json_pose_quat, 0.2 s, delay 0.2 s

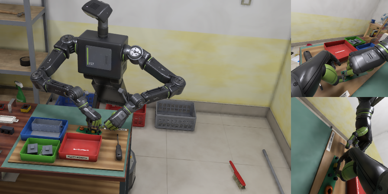R 479 106 32, 20 3 -98, 5 100 4, 11, tips 16 29 124, 16 65 125, 7 45 63, -10 43 56, -22 42 51. L 486 169 80, -4 -71 -71, -100 5 0, 19, tips 15 -22 124, 15 -70 126, 6 -43 73, -10 -40 66, -21 -39 59. Base. Camera 1926 640 1165, -85 -15 -51, -22 97 7
{"right": {"position": [0.479, 0.106, 0.032], "rotation": [0.098, 0.028, 0.995, 0.015], "gripper": 0.011, "thumb": [0.016, 0.029, 0.124], "index": [0.016, 0.065, 0.125], "middle": [0.007, 0.045, 0.063], "ring": [-0.010, 0.043, 0.056], "little": [-0.022, 0.042, 0.051]}, "left": {"position": [0.486, 0.169, 0.080], "rotation": [0.277, 0.635, -0.671, 0.264], "gripper": 0.019, "thumb": [0.015, -0.022, 0.124], "index": [0.015, -0.070, 0.126], "middle": [0.006, -0.043, 0.073], "ring": [-0.010, -0.040, 0.066], "little": [-0.021, -0.039, 0.059]}, "base": [0.000, 0.000, 0.000]}

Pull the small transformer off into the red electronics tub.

{"right": {"position": [0.479, 0.106, 0.031], "rotation": [0.098, 0.028, 0.995, 0.016], "gripper": 0.000, "thumb": [0.019, 0.063, 0.109], "index": [0.021, 0.032, 0.109], "little": [-0.021, 0.042, 0.051]}, "left": {"position": [0.484, 0.167, 0.065], "rotation": [0.278, 0.632, -0.674, 0.264], "gripper": 0.006, "thumb": [0.015, -0.030, 0.123], "index": [0.015, -0.063, 0.124], "middle": [0.007, -0.043, 0.074], "ring": [-0.011, -0.040, 0.066], "little": [-0.020, -0.039, 0.059]}}
